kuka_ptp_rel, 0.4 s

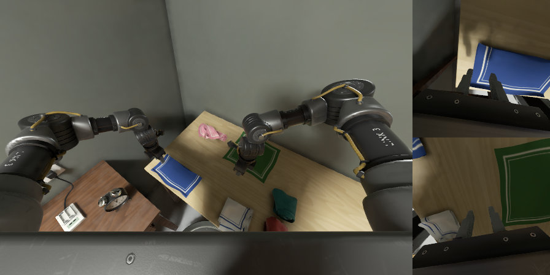R joints 86 22 -117 116 -66 -15 126, 409 -165 881, 0 0 -100, 83 -56 0, 34. L joints 72 34 -99 90 -70 -12 108, 497 257 831, -3 -4 -100, -59 -81 5, 38. Torso joints 815. Base. Head 0 52. Camera 125 0 1504, 61 0 -79, 0 -100 0

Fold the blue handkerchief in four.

R: PTP_REL {A1 0.14, A2 0.00, A3 0.05, A4 0.21, A5 -0.09, A6 0.04, A7 0.20}
L: PTP_REL {A1 -3.02, A2 -1.28, A3 -1.07, A4 -5.06, A5 4.08, A6 -0.29, A7 -3.22}
